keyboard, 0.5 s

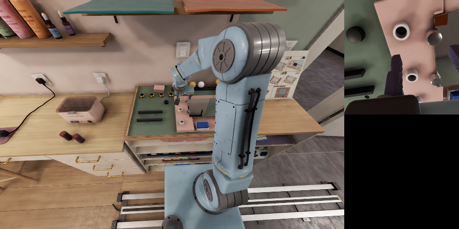R 42 487 514, 1 98 18, 100 -2 3, 59. Base. Camera 576, 0 79 62, 100 0 0

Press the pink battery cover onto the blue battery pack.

> a52 w58 q37
